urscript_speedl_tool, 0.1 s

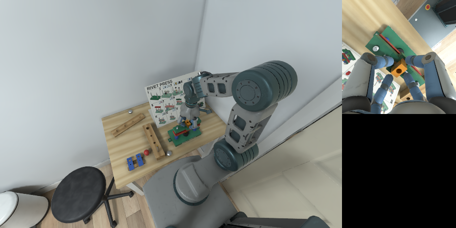R 100 632 433, 0 100 0, -89 0 -45, 39, tips 0 -30 157, 33 0 158, 0 28 157, -34 0 157. Base. Head -28 52. Camera 792, 0 79 62, 100 0 0

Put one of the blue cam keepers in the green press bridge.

speedl(in_tool([0.000, 0.000, 0.000, 0.00, 0.00, 0.00]), a=5)
rq_move(186)
set_thumb([0.000, 0.000, 0.000])
set_index([0.000, 0.000, 0.000])
set_middle([0.000, 0.000, 0.000])
set_ring([0.014, 0.000, 0.000])
set_base([0.000, 0.000, 0.00])
set_head([0.00, 0.00])
